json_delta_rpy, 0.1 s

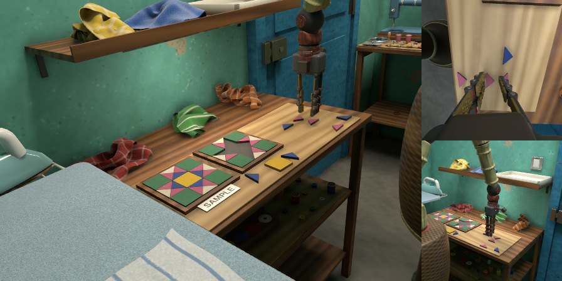R 548 -38 829, 0 0 -100, 98 20 0, 35. Camera -150 893 1273, 72 -54 -43, -63 -77 -9

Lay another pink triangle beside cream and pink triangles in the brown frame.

{"arm": {"position": {"x": -0.4, "y": -2.6, "z": -1.7}, "rotation": {"roll": 0.2, "pitch": -0.1, "yaw": -0.8}}}
